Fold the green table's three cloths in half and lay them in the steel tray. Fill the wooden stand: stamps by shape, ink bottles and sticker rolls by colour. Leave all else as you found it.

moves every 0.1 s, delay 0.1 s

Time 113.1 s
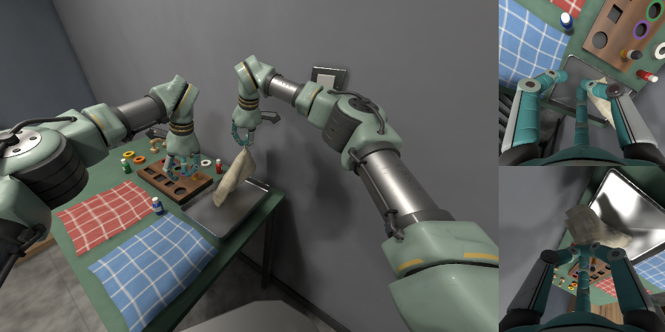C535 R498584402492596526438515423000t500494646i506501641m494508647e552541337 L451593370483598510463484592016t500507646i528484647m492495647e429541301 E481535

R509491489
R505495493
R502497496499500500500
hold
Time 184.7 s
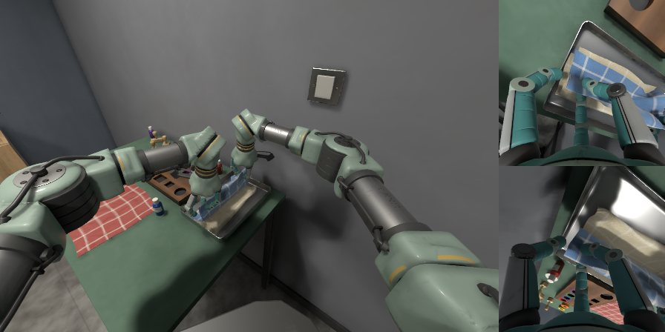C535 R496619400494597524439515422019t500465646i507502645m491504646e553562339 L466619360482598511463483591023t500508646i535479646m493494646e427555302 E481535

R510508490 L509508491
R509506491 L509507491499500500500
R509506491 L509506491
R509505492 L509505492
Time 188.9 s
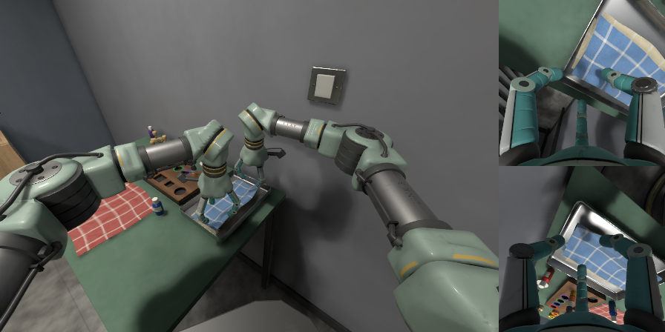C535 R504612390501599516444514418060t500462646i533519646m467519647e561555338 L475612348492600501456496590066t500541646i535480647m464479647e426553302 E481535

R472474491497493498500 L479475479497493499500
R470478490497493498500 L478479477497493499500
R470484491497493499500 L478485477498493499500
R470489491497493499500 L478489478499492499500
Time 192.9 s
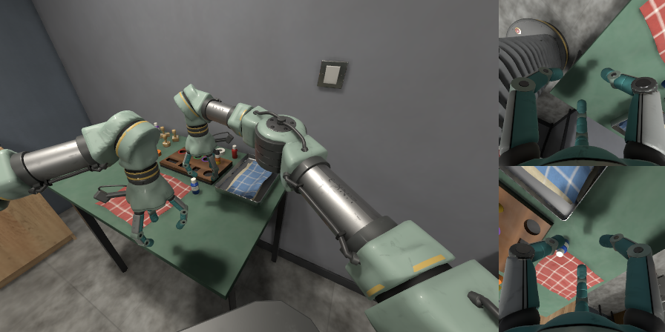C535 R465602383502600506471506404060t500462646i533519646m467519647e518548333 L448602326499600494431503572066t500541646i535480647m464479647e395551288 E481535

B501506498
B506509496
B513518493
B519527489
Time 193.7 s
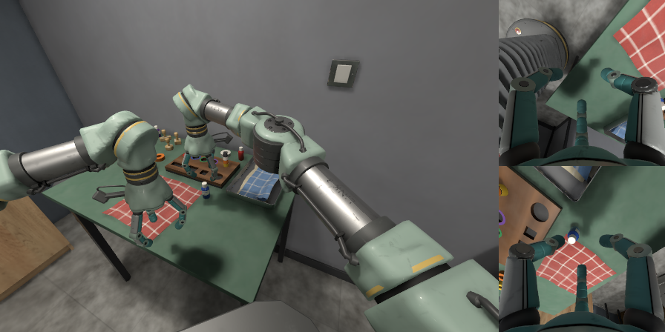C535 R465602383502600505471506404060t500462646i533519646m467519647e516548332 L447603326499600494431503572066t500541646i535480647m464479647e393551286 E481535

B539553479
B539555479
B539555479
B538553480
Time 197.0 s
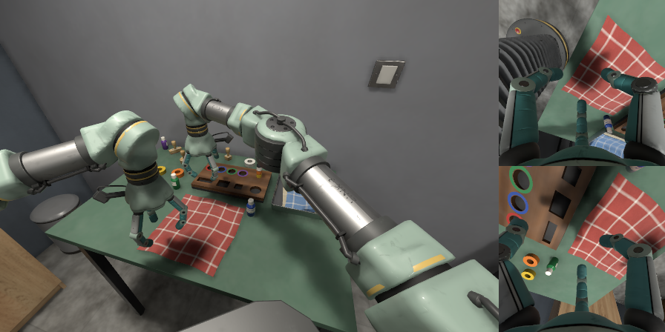C535 R465602382502600505471506404095t500410640i533519646m467519647e516548332 L447602326498600494431503572066t500541646i535480647m464479647e393551286 E481535

Rt500494498
Rt500494498
Rt500494498
Rt500494497
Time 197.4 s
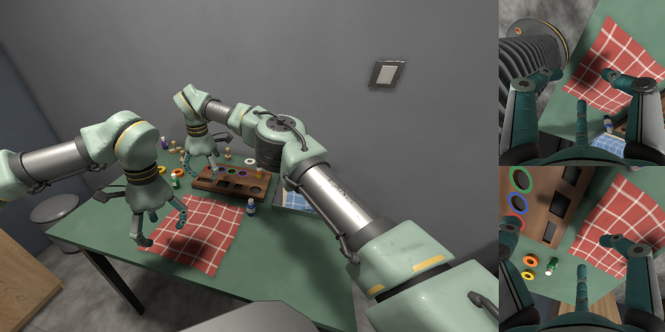C535 R465602382502600505471506404100t500403637i533519646m467519647e516548332 L447602326498600494431503572066t500541646i535480647m464479647e393551286 E481535

R503499498t500494496
Rt500493496
hold
Rt500495497
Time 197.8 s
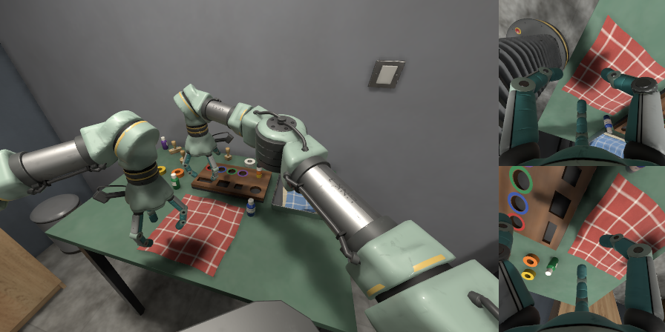C535 R465602382502600506471506404106t500394632i533519646m467519647e517548332 L447602326498600494431503572066t500541646i535480647m464479647e393551286 E481535

Rt500493494
Rt500493494
hold
R502501498 L501502499
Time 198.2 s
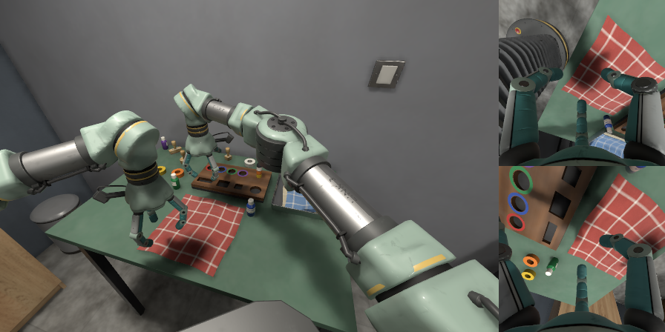C535 R465602382502600506471506404111t500386626i533519646m467519647e517548332 L447602326498600494431503572066t500541646i535480647m464479647e393551286 E481535

R503506497500500499500t500501500 L502507499500500498500
R504515497499500497500 L503514498500500497500
R505523497499500495500t500500499 L504522498500500495500
R505529496499500494500t500498499 L504528498500500494500
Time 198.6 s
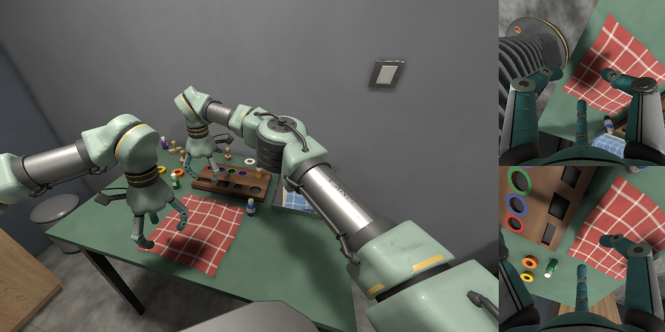C535 R466605382504600505471506404110t500388627i533519646m467519647e515550332 L447605325501600494431505572066t500541646i535480647m464479647e392555286 E481535

R506532496499500494500t500498499 L504531498500500493500
R506532496499500494500t500498498 L505532498500500493500
R507533496499500494500t500500499 L506532498500500493500
R507529496499499494500t500500499 L505530498500500494500
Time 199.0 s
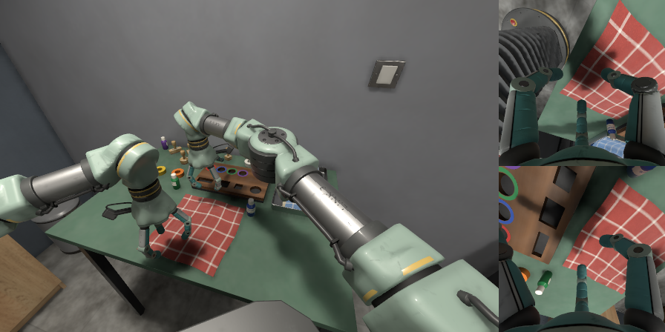C535 R467616382511599503472506404111t500386626i533519646m467519647e512556330 L449616325508599494432510572066t500541646i535480647m464479647e390565284 E481535

R506524496499499495500t500499499 L504524498500500495500
R505515497t500498499 L503516498
R503508496500500498500 L502508499501500498500
Rt500499499
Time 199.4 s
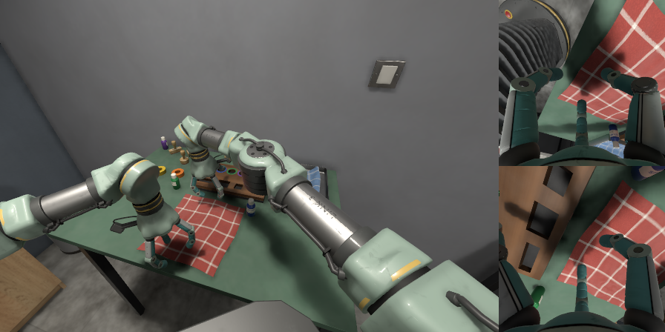C535 R469624381516599502473507404111t500386625i533519646m467519647e509560329 L450624325514599493432514572066t500541646i535480647m464479647e389571283 E481535

Rt500501500
R503499497t500501501
Rt500503502
Rt500504503
Rt500502501
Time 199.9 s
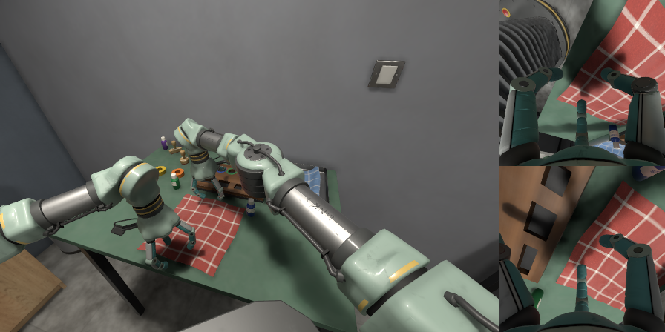C535 R469625381517598502473507404109t500389628i533519646m467519647e508561329 L450625325514599494432514572066t500541646i535480647m464479647e389572282 E481535

Rt500502501 L502498499
hold
R503498497
hold
hold
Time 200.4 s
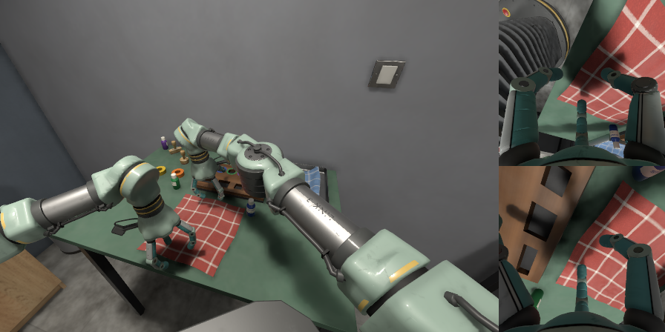C535 R469625381517598502473507404108t500391629i533519646m467519647e508561329 L451625325514599494433514572066t500541646i535480647m464479647e389572282 E481535

hold
R502502497 L501503499
R502505496501500500500 L501506499
R502509496502500500500 L501509499
R502509496 L501509500
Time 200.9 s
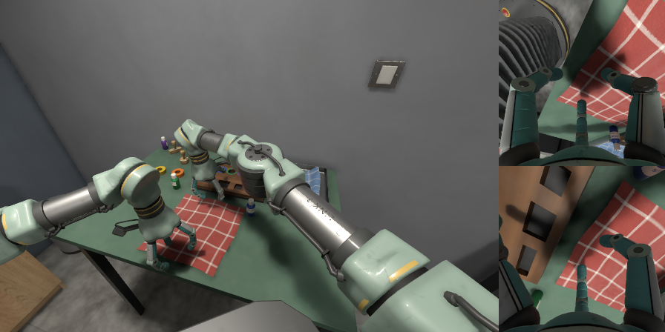C535 R469626381517598503473508404108t500391629i533519646m467519647e509562329 L451626325514599494433514572066t500541646i535480647m464479647e389573282 E481535

R502509497502500500500 L501510500
R501509497502499500500 L501509499499500500500
R502507497 L500508499
R502505497 L500505499
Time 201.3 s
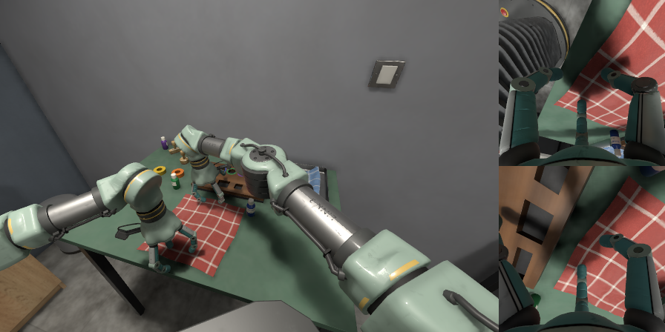C535 R469630381517598505473510404108t500391629i533519646m467519647e511563330 L451630325515599493433515572066t500541646i535480647m464479647e390575282 E481535

R502503498 L501504499
R502503498 L501503499
R502503498 L501503499
R502503497 L501503499
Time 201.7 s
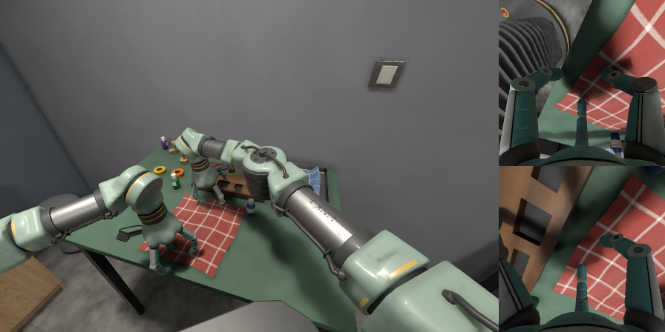C535 R469631381517598506473510404108t500391629i533519646m467519647e511564330 L451631325515599493433515572066t500541646i535480647m464479647e390576282 E481535

R502502497
L501501499
R504500497 L503501499
R506500497 L504501498
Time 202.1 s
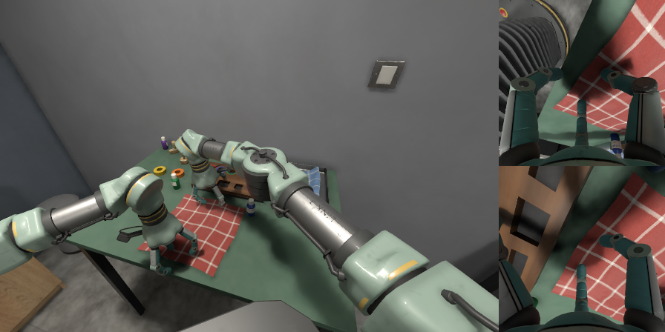C535 R469632381517598506474510404107t500391629i533519646m467518646e511565330 L451632325514599494432514572066t500541646i535480647m464479647e390576282 E481535

R508500497 L506501498
R509500497 L508501498t500500501
R509500496 L509501498
R509500496 L509501497
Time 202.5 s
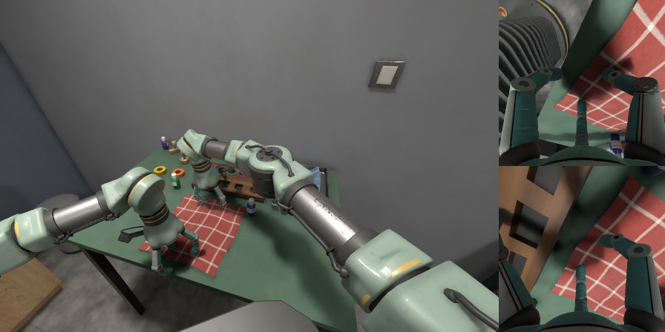C535 R471632380517598506473510404109t500391629i533519646m465518647e515564332 L452632325514599494432514572067t500543647i535480647m464479647e391576283 E481535

R509500497 L509501497t500498500
R509500497 L509501497t500497500
R509500497 L509501497t500496500
R508501497 L509501497
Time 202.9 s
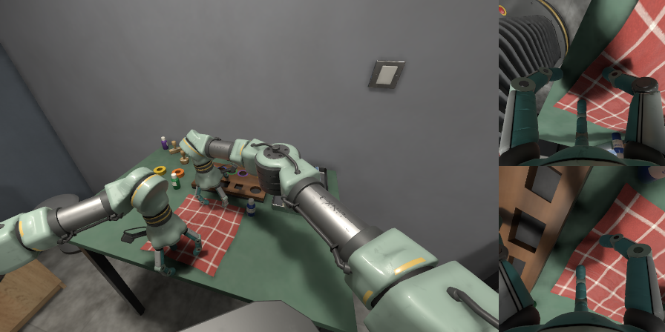C535 R472632380517598506473510404109t500391629i533519646m464518647e519564334 L454632325514599494432514572068t500543647i535480647m464479647e392577284 E481535

R507501497 L509502499500500501500t500496500
L508502500501500503500t500496500
R506501498500500500500 L507503502501500505500t500496500
R505501498 L507503503501501505500t500496499
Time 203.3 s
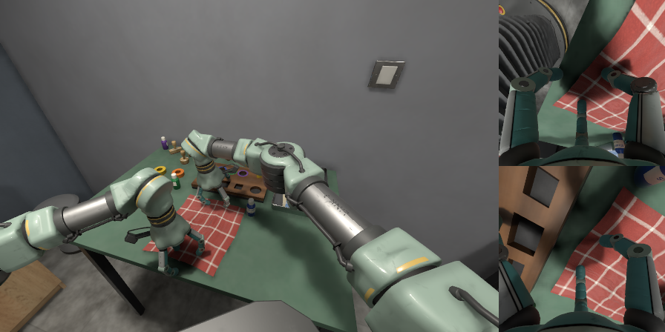C535 R473632380517598506473510404109t500391629i533519646m464518647e521564334 L455632325511599496431510572066t500541647i535480647m464479647e393576285 E481535

R505501498 L507503503501501505500
R504501498500500500500 L506502503501501505500
R504501498
R504501498500500500500 L504501501t500501500
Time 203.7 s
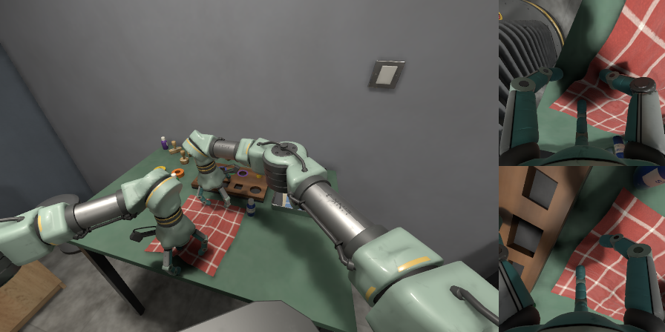C535 R474632379516599506473510404109t500391629i533519646m464518647e522564335 L457633326505600497431505572064t500538646i535480647m464479647e396575288 E481535

L502500500500500501500
Lt500502501
hold
Lt500502501
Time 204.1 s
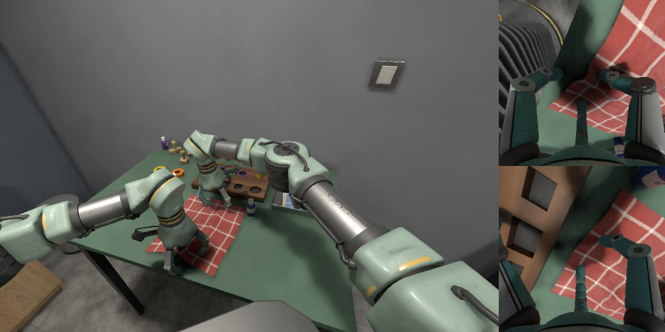C535 R474632379515599506473510404109t500391629i533519646m464518647e523564335 L457633326504600497431505572064t500538646i535480647m464479647e397575288 E481535

Lt500487501m509505501
Lt500486501
Lt500485500m509506501
Lt500488499m510506500
Lm510506499
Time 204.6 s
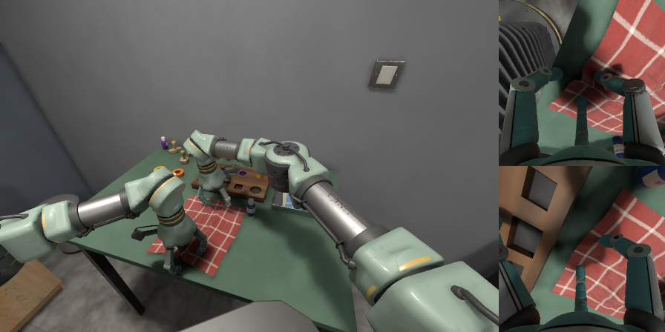C535 R474632379515599506473510404109t500391629i533519646m464518647e523564335 L457633326504600498431504572050t500527648i535480647m473484648e397574288 E481535

hold
hold
hold
hold
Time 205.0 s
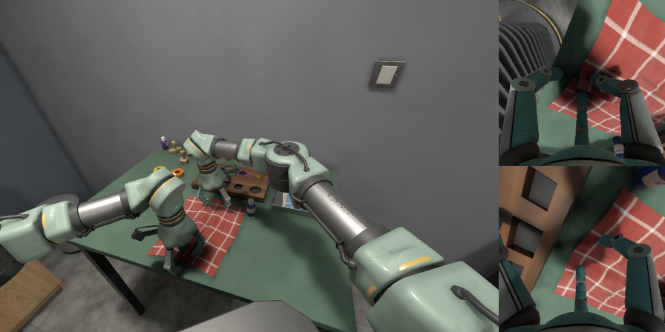C535 R474632379515599506473510404109t500391629i533519646m464518647e523564335 L457633326504600498431504572040t500523647i535480647m481489647e397574288 E481535

hold
Lt500487499m508505500
hold
Lt500486498m509505499
Lt500489497m510505497
Lt500493498
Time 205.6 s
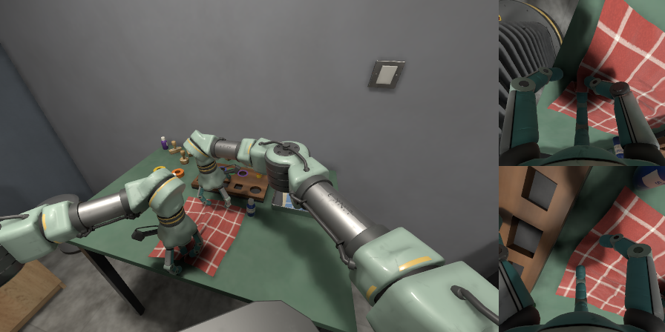C535 R474632379515599506473510404109t500391629i533519646m464518647e523564335 L457633326504600497431505572027t500511647i535480647m489494647e397575288 E481535

hold
hold
hold
hold
R502501496501500501500
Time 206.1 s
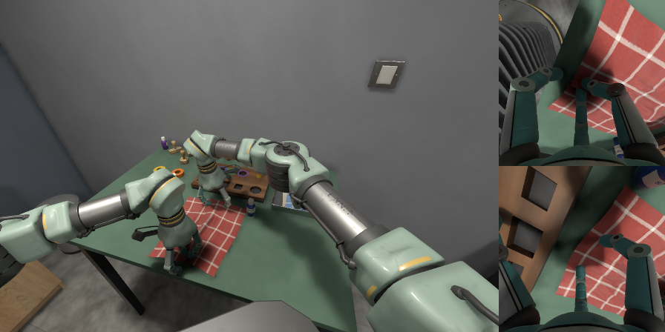C535 R474632379515599506473510404109t500391629i533519646m464518647e523564335 L457633326504600497431505572023t500508646i535480647m492494647e397575288 E481535

R502502494501500503500
R502502492501500504500
R502502491501500504500
R502502490501500505500
